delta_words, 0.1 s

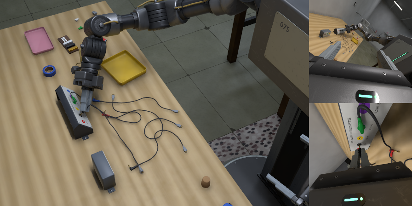R -239 1039 888, -13 61 -78, 44 74 51, 6. L 308 768 502, -64 7 76, 67 -43 60, 110. Camera 1111, 0 75 66, 100 0 0

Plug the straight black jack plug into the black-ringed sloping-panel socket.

R left 1 down 1 tipaway 0 close 6 L right 0
